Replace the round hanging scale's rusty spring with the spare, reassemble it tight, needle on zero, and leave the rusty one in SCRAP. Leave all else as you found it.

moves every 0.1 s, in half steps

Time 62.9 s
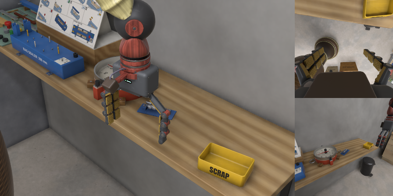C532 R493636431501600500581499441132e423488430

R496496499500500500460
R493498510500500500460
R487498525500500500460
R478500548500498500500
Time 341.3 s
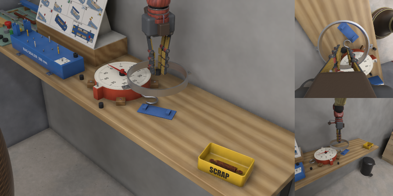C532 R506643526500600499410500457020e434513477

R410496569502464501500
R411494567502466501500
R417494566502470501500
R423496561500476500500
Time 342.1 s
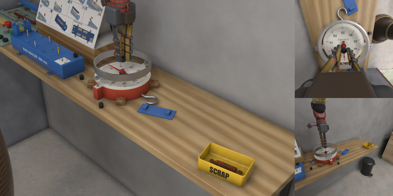C532 R478644549500600499428500431020e421510488

R496504499
hold
hold
hold
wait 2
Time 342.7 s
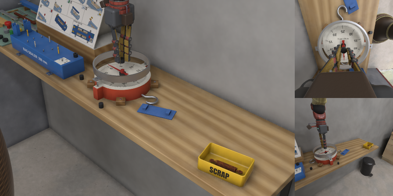C532 R478645549500600500428500430020e421510489

R502494497
hold
hold
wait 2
R498498499
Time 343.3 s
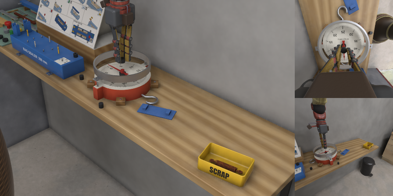C532 R478645549500600500428500430020e421510488

R500500497
R500504497
R500506497
R498508499
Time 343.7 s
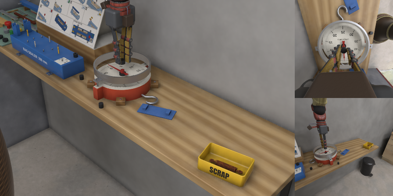C532 R478647549500600500428500430020e421511489

R498508499
R498506499
R500506497
R500506497
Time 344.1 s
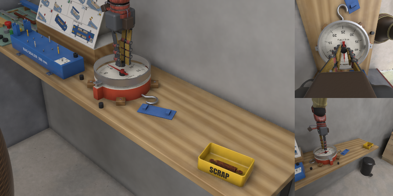C532 R478649549500600500428500430020e422512490

R498508496
R498508499
R498508499
hold
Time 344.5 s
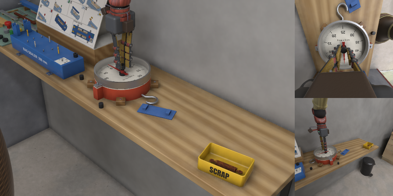C532 R478652549500600500428500430020e423514490

hold
R500498497500500500512
hold
hold
hold
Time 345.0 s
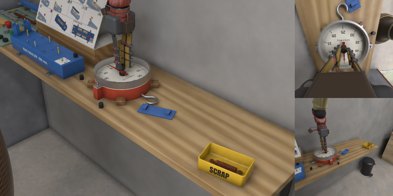C532 R478652549500600500428500430021e423514490

hold
hold
hold
hold
